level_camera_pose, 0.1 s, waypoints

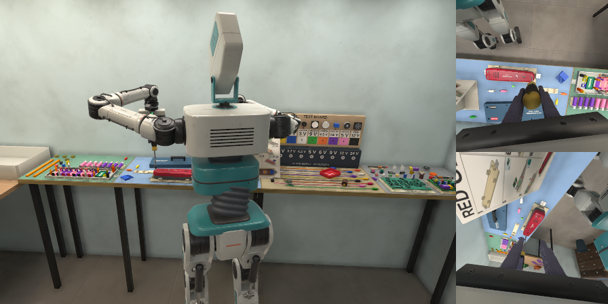R -104 470 1465, -66 73 -16, 24 0 -97, 44. L -379 488 1434, 0 100 0, -98 0 -19, 35. Base. Camera 712, 1 35 94, 100 -2 0
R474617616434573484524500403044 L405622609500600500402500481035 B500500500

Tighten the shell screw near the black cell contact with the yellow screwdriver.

R474617616434574484524500403044 L405621609500600500403500477001
